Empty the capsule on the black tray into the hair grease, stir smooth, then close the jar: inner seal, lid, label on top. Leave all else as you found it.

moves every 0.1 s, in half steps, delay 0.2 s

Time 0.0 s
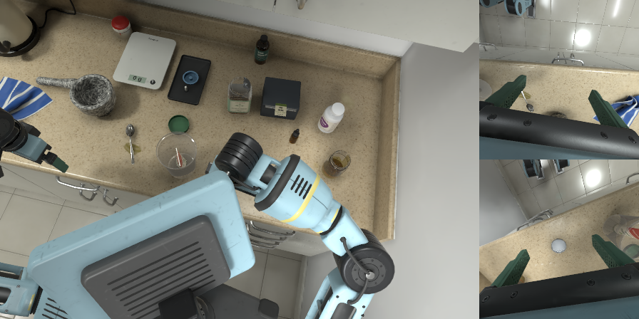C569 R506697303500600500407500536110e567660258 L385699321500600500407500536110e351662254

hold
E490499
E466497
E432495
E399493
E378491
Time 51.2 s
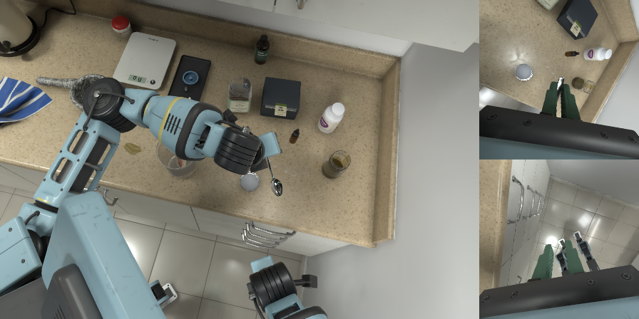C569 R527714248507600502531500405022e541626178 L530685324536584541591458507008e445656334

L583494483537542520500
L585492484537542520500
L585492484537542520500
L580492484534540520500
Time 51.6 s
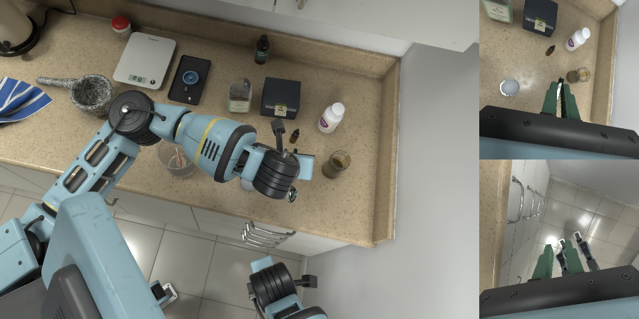C569 R527714248507600502531500405022e541626178 L551683319538576553591480464008e460652323

L559494487526530515500
L536496493516518508500
L516498498506508502500
hold
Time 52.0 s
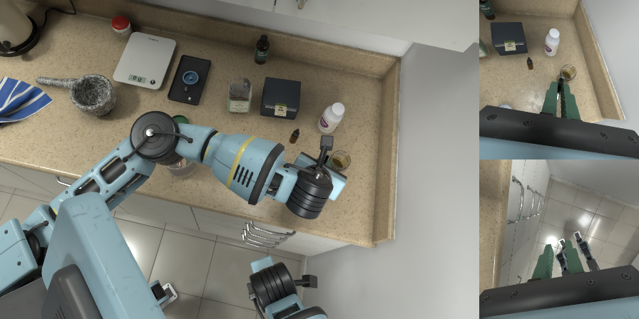C569 R527714247507600502531500405022e541626178 L563682316541570558582499443008e469651313

hold
hold
L516498513510500492500
L532498528523500484500
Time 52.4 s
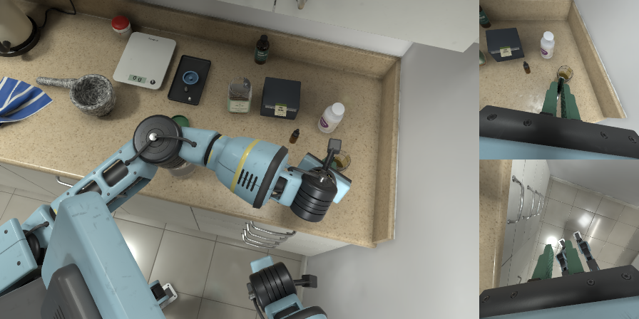C569 R527714248507600502531500405022e541626178 L564682316542569558581500441008e469651313

L546500540532500478500
L554498545538498472500e519514482
L556496546542498470500
L557492545542500470500
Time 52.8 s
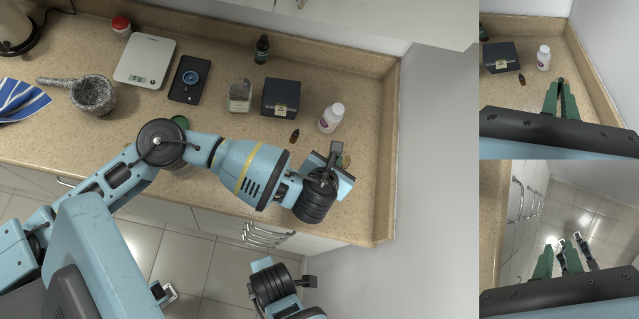C569 R527714248507600502531500405022e541626178 L572682322550552569581500441008e472654311

L556498546542500470500
L551508543539500471500
L532532524525500481500
L513554509510500492500
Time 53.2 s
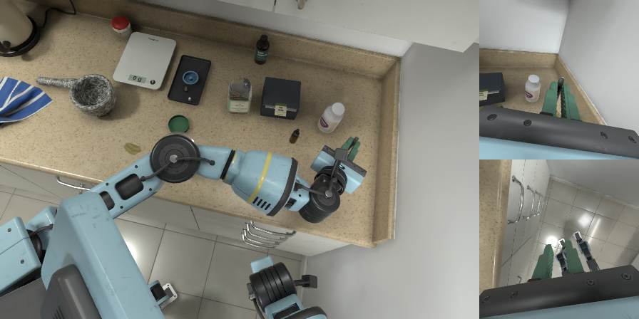C569 R527714248507600502531500405022e541626178 L584681332558517580581500442008e478662304

L502568501504500498500
L499574502
L500578500
L500576500e507540486
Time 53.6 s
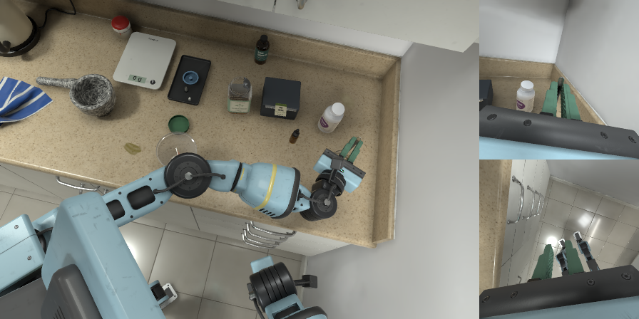C569 R527714248507600502531500405022e541626178 L587695334558507581581500441008e481672302

L500562500e506530484
L499540502
R500500500 L500526500
L500518500
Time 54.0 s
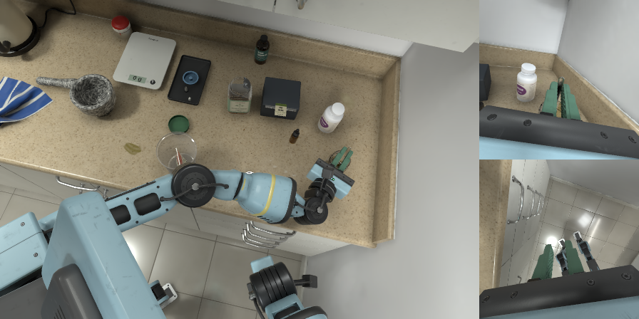C569 R527714248507600502531500405022e541626178 L587707334559507581581500441008e482679299

L500510500
hold
hold
hold
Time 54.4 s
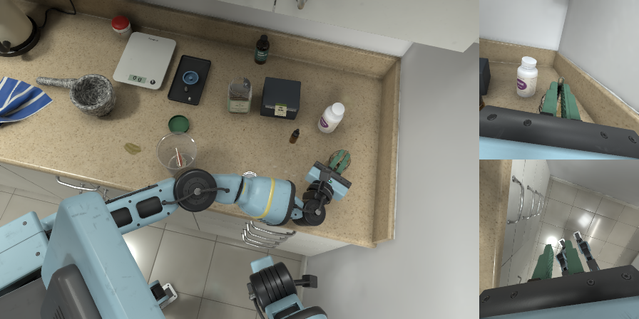C569 R527714248507600502531500405022e541626178 L587711334559507581581500441008e482681298

hold
hold
hold
hold
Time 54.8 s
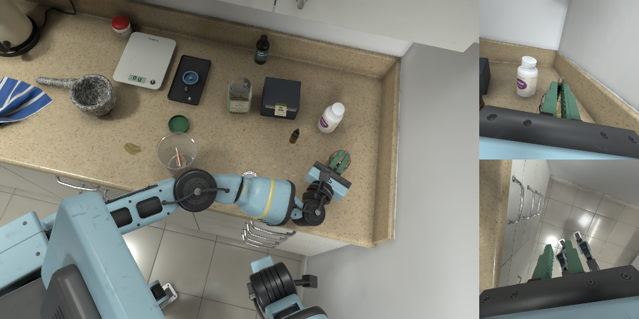C569 R527714248507600502531500405022e541626178 L587711334559507581581500441008e482681298

L500502500
L500504500
L500508500
L500510500
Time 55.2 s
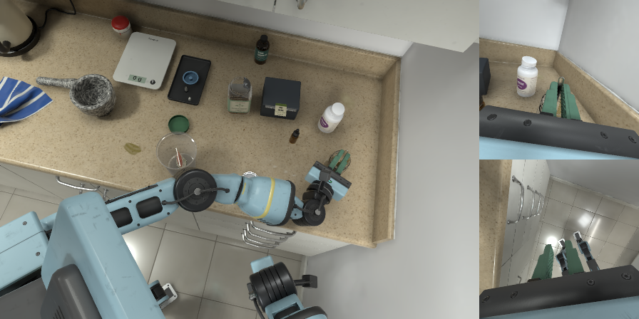C569 R527714248507600502531500405022e541626178 L587711334559507581581500441008e482681298

L500510500
L500512500
L500500500
hold
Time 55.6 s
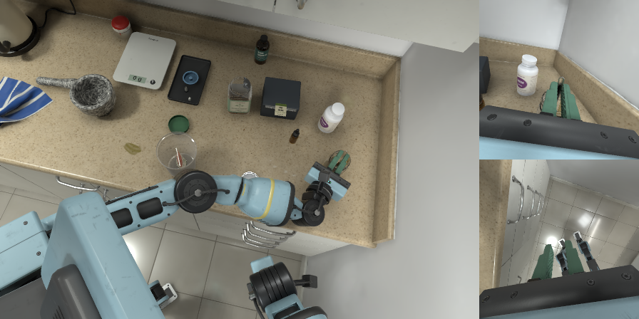C569 R527714247507600503531500405022e541626178 L587712334559506581581500441008e482682298

hold
hold
hold
hold
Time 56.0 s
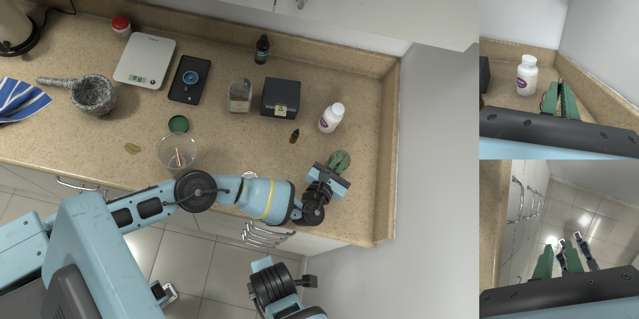C569 R527714248507600502531500405022e541626178 L587712334559507581581500441008e482682298

L500500500
hold
hold
L507498512
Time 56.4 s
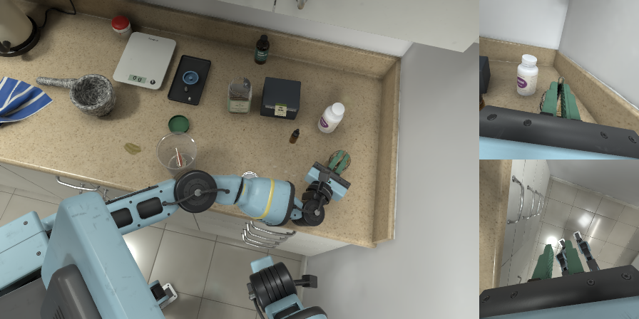C569 R527714248507600502531500405022e541626178 L587712334559507581581500441008e482682298

L512496518
L513498502
L507500478
L491500470
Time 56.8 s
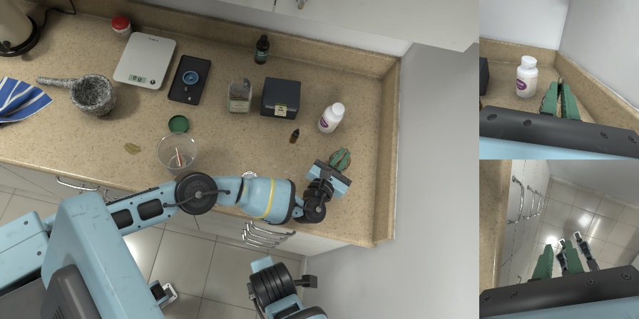C569 R527714248507600502531500405022e541626178 L589711336559507581581500441008e483683295

L477498473
L473500494
L480500516
L499500531
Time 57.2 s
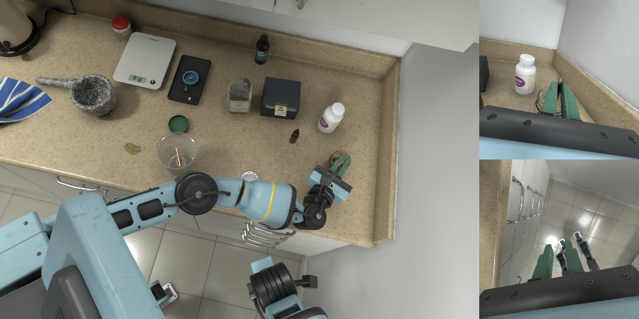C569 R527714248507600503531500405022e541626178 L586711331559507581581500441008e481681300

L518500531
L526502515
L525500495
L508500477
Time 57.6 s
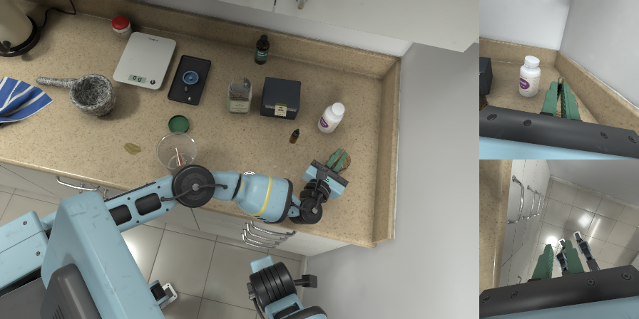C569 R527714248507600502531500405022e541626178 L588712337559507581581500441008e482683298

L491500467
L477498477
L473498494
L484498513
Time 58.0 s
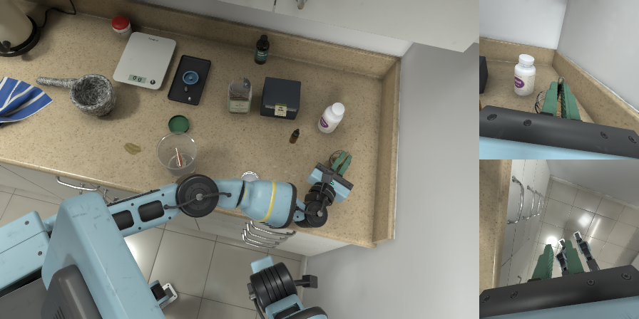C569 R527714248507600503531500405022e541626178 L587712331559507581581500441008e482682298

L500500529
L516502530
L528502519
L523500494
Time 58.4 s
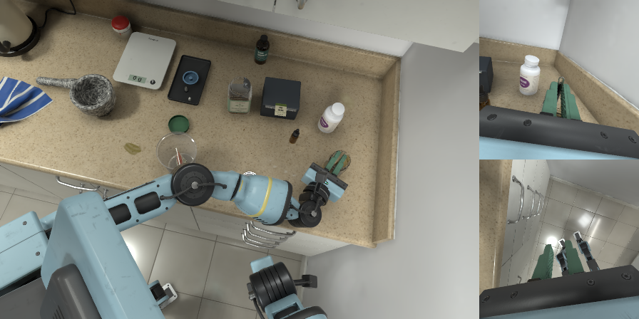C569 R527714248507600502531500405022e541626178 L586712336559507581581500441008e481682300

L509500475
L491498470e498484506
L476500475
L473500494
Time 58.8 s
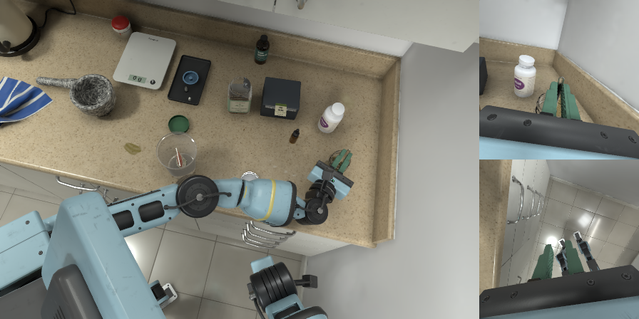C569 R527714248507600502531500405022e541626178 L589712333559507581581500441008e483683296

L481500514
L500498529
L518502531
L526502515
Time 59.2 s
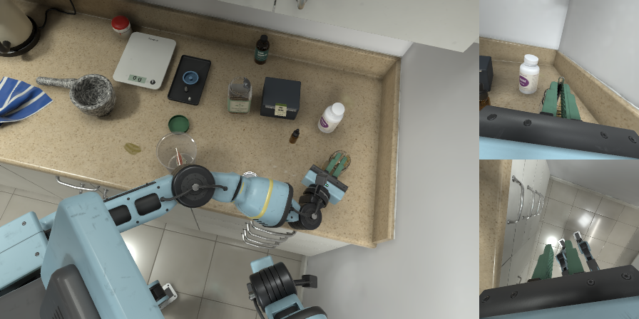C569 R527714248507600502531500405022e541626178 L584711333559507581581500441008e481680301

L525500495
L508500477
L491500467
L477498477
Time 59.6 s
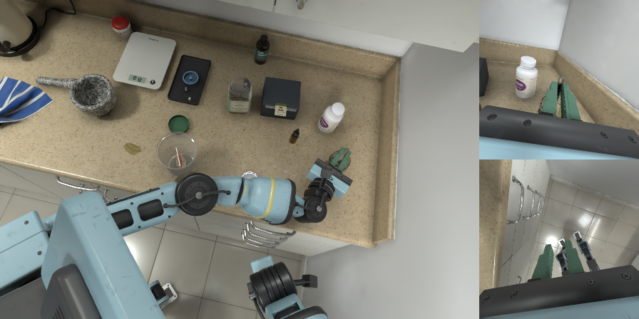C569 R527714248507600502531500405022e541626178 L589711335559507581581500441008e483683295

L473500494
L483500515
L500500529
L519500529
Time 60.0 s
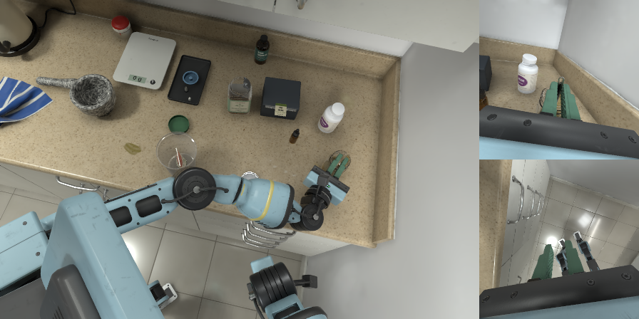C569 R527714248507600503531500405022e541626178 L584712332559507581581500441008e481681301

L529500517
L522500496
L508502477
L491500470
